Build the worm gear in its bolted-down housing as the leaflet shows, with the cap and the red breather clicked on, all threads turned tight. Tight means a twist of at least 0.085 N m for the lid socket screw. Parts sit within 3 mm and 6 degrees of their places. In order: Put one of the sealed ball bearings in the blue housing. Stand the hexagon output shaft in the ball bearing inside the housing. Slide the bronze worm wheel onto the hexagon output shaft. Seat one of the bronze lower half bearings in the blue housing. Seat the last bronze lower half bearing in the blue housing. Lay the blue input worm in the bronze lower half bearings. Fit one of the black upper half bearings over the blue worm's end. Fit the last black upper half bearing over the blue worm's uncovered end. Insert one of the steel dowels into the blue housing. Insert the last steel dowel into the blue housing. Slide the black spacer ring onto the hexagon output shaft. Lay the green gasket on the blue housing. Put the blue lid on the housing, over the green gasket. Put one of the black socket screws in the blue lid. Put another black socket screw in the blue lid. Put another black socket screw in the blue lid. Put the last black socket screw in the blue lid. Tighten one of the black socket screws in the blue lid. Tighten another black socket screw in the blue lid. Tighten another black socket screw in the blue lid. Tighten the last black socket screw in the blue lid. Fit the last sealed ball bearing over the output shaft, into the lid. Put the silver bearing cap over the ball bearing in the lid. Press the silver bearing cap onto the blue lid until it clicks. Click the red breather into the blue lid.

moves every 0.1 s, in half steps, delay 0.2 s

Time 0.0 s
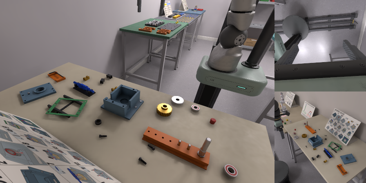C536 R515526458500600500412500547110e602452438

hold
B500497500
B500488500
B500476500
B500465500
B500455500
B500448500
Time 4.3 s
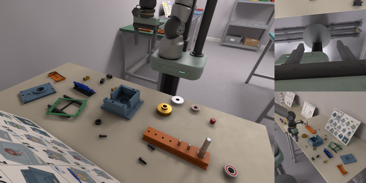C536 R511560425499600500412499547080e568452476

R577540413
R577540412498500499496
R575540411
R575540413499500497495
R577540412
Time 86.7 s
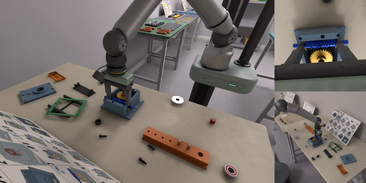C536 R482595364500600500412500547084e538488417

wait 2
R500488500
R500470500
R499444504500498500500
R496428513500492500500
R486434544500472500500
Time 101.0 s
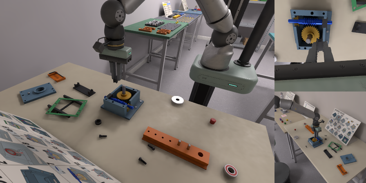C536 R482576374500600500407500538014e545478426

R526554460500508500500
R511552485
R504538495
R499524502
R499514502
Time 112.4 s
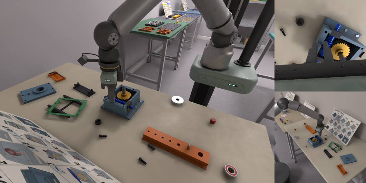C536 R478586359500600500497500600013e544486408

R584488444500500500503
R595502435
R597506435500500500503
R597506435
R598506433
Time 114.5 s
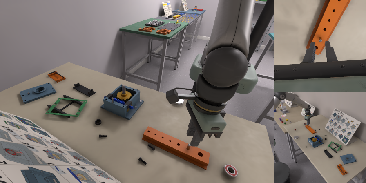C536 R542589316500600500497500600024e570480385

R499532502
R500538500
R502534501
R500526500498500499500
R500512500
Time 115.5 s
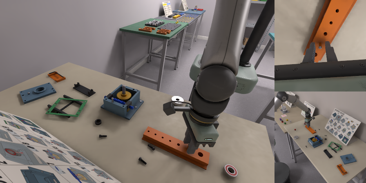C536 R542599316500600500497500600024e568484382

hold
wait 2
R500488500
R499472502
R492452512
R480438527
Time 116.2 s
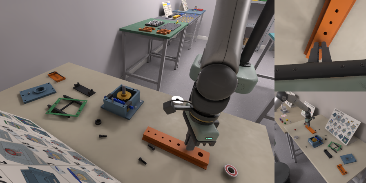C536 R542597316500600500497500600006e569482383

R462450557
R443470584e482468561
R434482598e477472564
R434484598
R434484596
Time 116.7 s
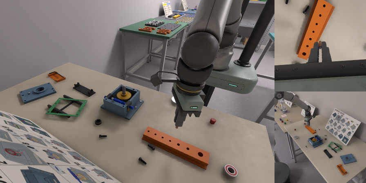C536 R531586331500600499497501600006e568474394

R432486597
R434486598
R434484598
R434484598
R435488594
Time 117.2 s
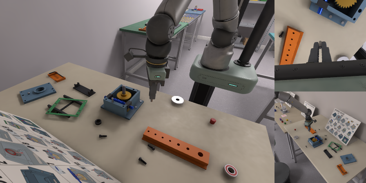C536 R513581359500600499497501600006e564469409

R443498582
R455508565
R473520537e478510516
R489526513
R497520501
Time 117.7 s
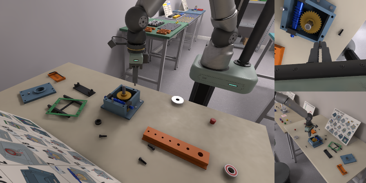C536 R498582381500600499497501600006e558468421

R503512499
R500506500
R500502500
hold
hold
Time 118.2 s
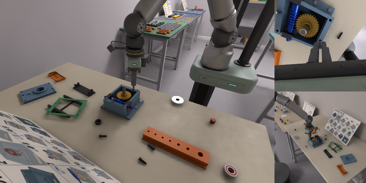C536 R497585381500600500497500600006e556470420

hold
R500506500
R498512499
R498516499
R500516500
R500516500
R500514500
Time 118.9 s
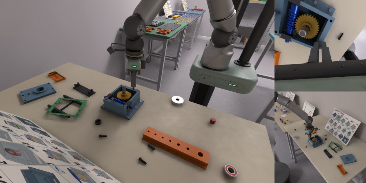C536 R497588381500600500497500600006e555471420

hold
hold
R500500500
hold
R500500500500500500510
R500500500500500500507
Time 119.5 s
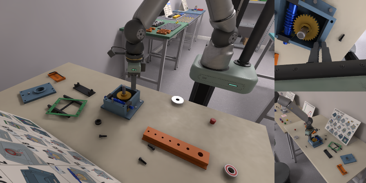C536 R497590381500600500497500600006e554472419

hold
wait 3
R500488500
R500474500
R497452497
R488438485
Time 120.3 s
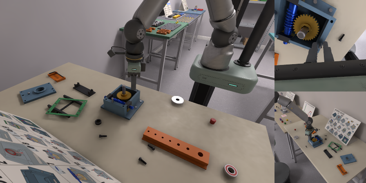C536 R497588381500600500497500600013e555470420

R465450459
R442474434500500500507
R429500422
R427512417500500500512
R425518414e439582448
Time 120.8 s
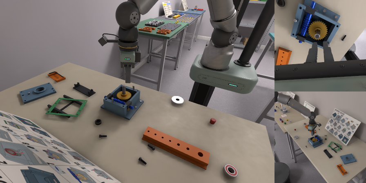C536 R490577373500600500497500600016e554472417

R427522417499500502506e444592448
R434532425e451598446
R446544436500500500505
R463554458
R480560479499500502500
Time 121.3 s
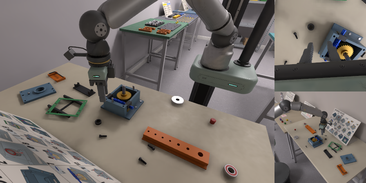C536 R470582350500600500497500600034e539496402

R492548493
R498532499
R500520500
R500512500
R500506500
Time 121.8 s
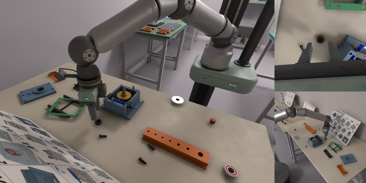C536 R465595344500600500497500600039e534511396

hold
hold
R500508500
R502520501
R502530501
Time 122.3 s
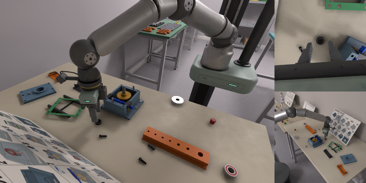C536 R464597344500600500497500600039e534511396

R503532499
R503528499
R500520500
hold
R500502500
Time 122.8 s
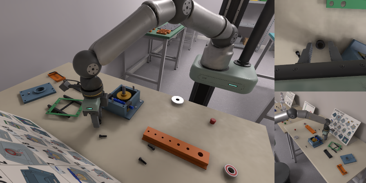C536 R465605344500600500497500600039e533514395

R500500500500500500461
hold
hold
hold
hold
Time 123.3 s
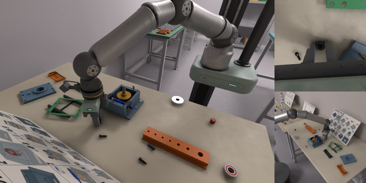C536 R465605344500600500497500600023e533515395

hold
R500490500
R502476501
R505454504
R509436511
R520426528
R534426545
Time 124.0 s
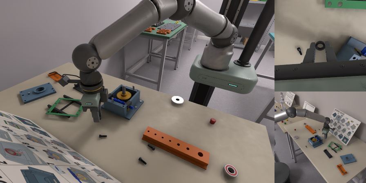C536 R466598345500600500497500600023e534511396

R547434562
R556446571e544404559
R561452577e547412562
R557458576
R549476563
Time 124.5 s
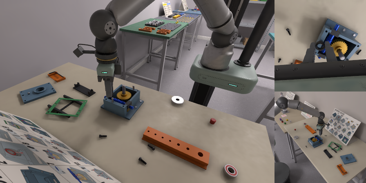C536 R479578363499600500497500600023e546482411

R537496548
R520512528
R506518508500498500500
R500518500
R500512500
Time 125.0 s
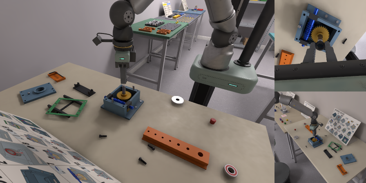C536 R488577373500600500497500600023e553473417

hold
hold
hold
R500506500
R498512499
R498518499
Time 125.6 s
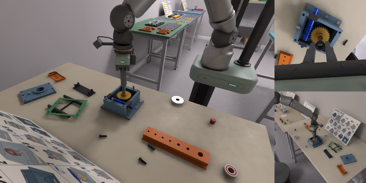C536 R487579373500600500496500600023e552474417

R500520500
R500524500
R500528500
R500528500
R500526500
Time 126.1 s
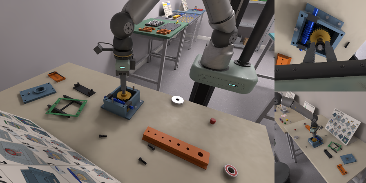C536 R487585373500600500496500600023e550476416

R500522500
R500516500
hold
hold
R500500500500500500510
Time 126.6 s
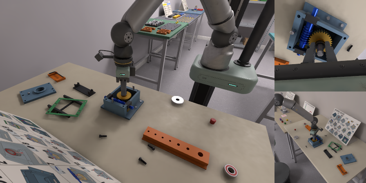C536 R487591373500600500496500600023e548479415

R500500500500500500507
hold
hold
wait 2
R500488500
R500470500
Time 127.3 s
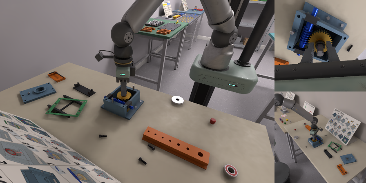C536 R487591373500600500496500600030e548479415

R500448500
R500436500
R500446500
R500466500
R500484500
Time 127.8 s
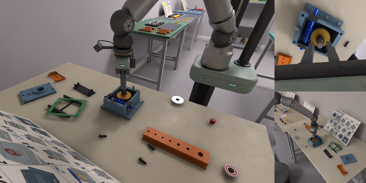C536 R487579373499600500496500600030e553473417

R500494500
hold
hold
hold
B500494500
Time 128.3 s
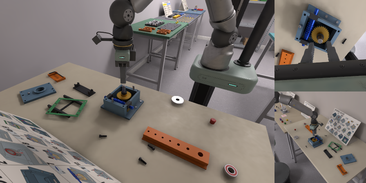C536 R487575373500600500496500600030e553473417

B500484500
B500472500
B499462499
B499454499
B500447499
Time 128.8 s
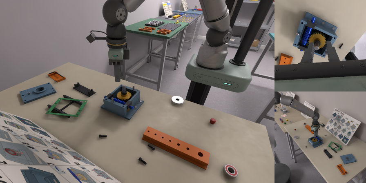C536 R480575377500600500496500600030e548473420

B500440500
B500436500
B500436499
B500437499
B500439499
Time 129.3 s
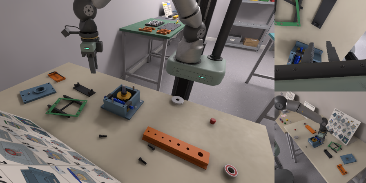C536 R448575395500600500497500600030e514473438

B500444499
B500450499
B500458500
B500468500
B500479500
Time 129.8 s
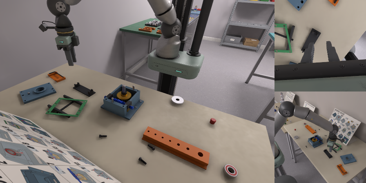C536 R423575408500600500497500600030e491473450

B500489500
hold
hold
hold
hold
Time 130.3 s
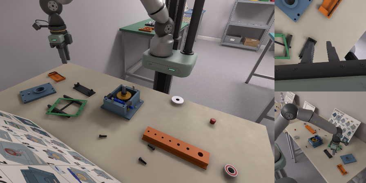C536 R416575412500600500497500600030e482473455

R500498500
R501488498
R502478494
R509478471500502500500
R517488442500504500512
R525512418500506500500
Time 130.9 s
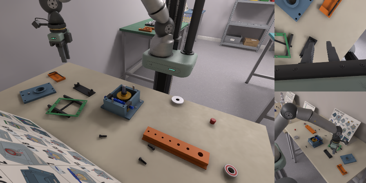C536 R416573411500600500497500600030e483472455

R529532404500508500531
R531540397499508502500
R532542395497508501519
R532540395497508501500
R531542399497508501519
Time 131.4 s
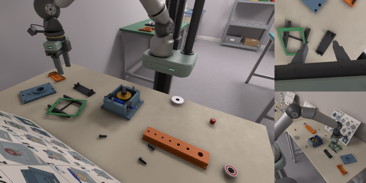C536 R424578386499600500504500600075e483479439

R527544416
R518546439500504500511
R509540465
R504530489
R500518500
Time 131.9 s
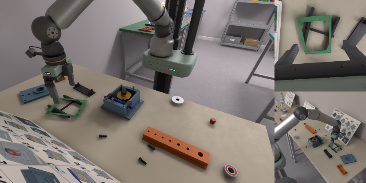C536 R430589364499600499509501600110e483489427

R500514500
hold
hold
hold
hold
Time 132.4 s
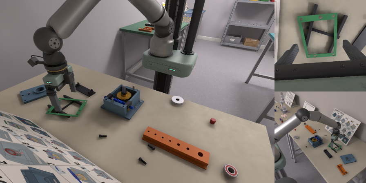C536 R431594363499600499510501600110e482492425

R504508499
R509518499
R514530496
R516536497503500499500
R511532497
R505522497
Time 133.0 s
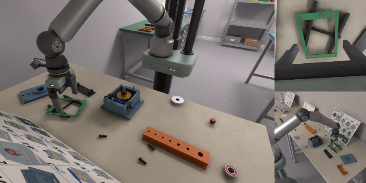C536 R433599362499600499510501600110e482494423

hold
R500502500
R500500500500500500486
Re494500506
hold
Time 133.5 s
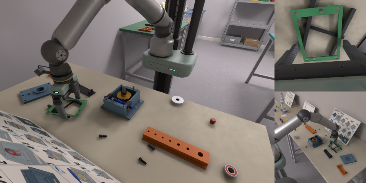C536 R434603362499600500510500600110e482495422

hold
hold
R497500501500500500495
hold
R500500500
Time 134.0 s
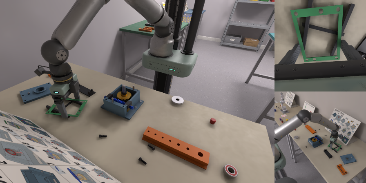C536 R434603362499600500510500600099e481496422

hold
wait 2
R500488500
R504472501500498500500
R522452505500486500500
R543440510500472500500
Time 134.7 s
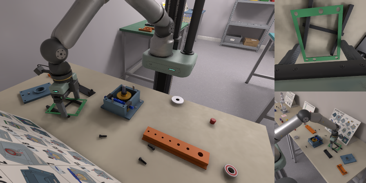C536 R435600362499600500509500600099e481494423

R572442517500456500500
R596448523501440498500
R609450527503432499500
R609450527502432501500
R612450526501432498500
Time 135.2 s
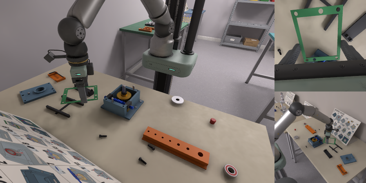C536 R453586366499600499469500595099e489480431

R610452525501432498500
R604462523503434499500
R592480521503442499500
R559516513501464498500
R525548506501484498500
